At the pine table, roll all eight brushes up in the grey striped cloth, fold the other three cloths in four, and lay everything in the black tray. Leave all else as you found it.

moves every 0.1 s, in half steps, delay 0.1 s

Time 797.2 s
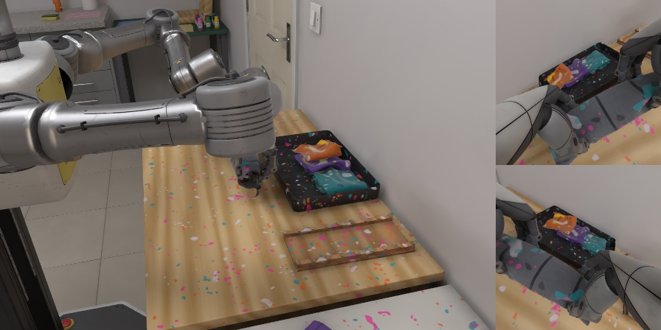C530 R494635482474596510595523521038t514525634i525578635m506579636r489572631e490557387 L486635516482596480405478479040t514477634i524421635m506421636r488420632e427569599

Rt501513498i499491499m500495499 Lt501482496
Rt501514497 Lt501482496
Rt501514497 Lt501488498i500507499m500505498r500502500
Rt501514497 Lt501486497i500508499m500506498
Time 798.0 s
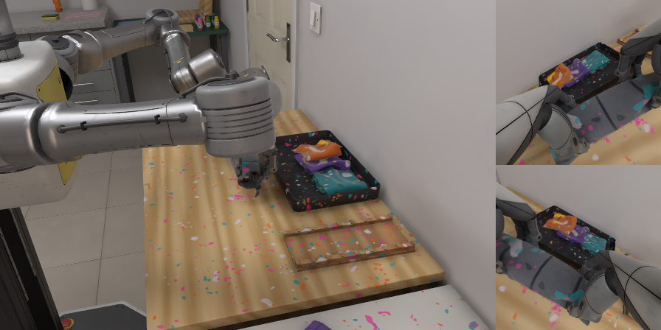C530 R494635482475596510595523521038t514524634i525579636m507579636r489572631e490557387 L486635516482596480405478479040t514477634i525422635m506421636r488420631e427569599

Rt501514497 Lt501482496r500502500
Rt501514497 Lt501482496
Rt501514497 Lt501482496
Rt501514497 Lt501482496
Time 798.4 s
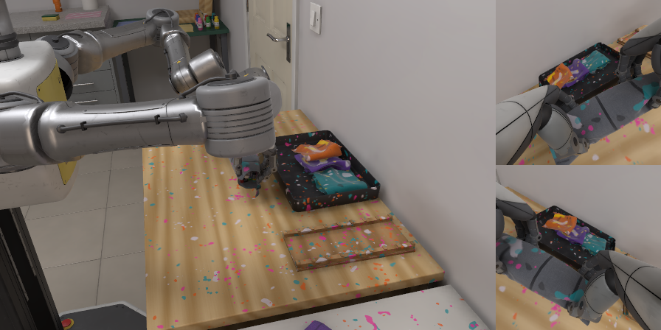C530 R494635482475596510595523521038t514524634i525579636m507579636r489572631e490557387 L486635516482596480405478479039t514477634i525422635m506421636r488420631e427569599

Rt501514497 Lt501482496
Rt501514497 Lt501482496
R500496497t501514497 L500496497t501482496
R504492499t501514497 L504492499501500501500t501482496
R511486500500500503500t501514497 L511486500t501482496
R517482500498500504500t501513497 L517482500500500503500t501482496
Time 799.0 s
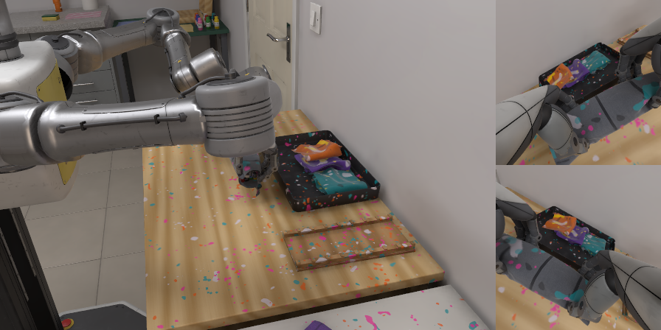C530 R495634482474596510595523521038t514524634i525579636m507579636r489572631e490557387 L487634516481596480405477478039t514477634i525422635m506421636r488420631e427568598

R523478500498500504500t501513497 L524478502498500504500t501482496
R527476502498500504500t501514497 L527476502498500504500t501482496
R530478502500500503500t501514498 L530478502500500503500t501482496
R530482502500500503500t501515497i499490498m500494498 L530482502500500503500t501482496
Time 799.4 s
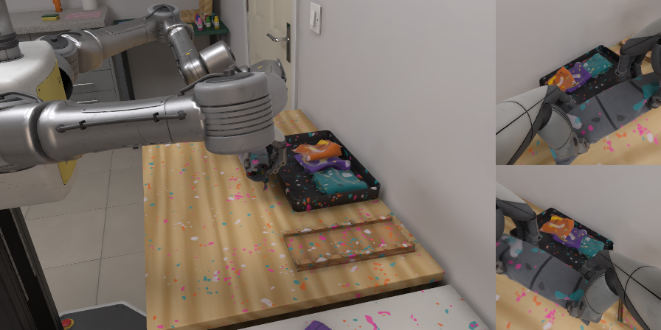C530 R500630483471595509594527521038t514524634i525579636m507579636r489572631e490555387 L492630517478595479406474479039t514477634i525422635m506421636r488420631e429565597

R528488501500500503500t501517496i499489497m500493498 L527488502t501482496
R527496502t502519495i499487497 L527496502501500501500t501482496
R527500502501500501500t502519495 L528498503t501482496
R530498502t502519495 L531498504t501482496
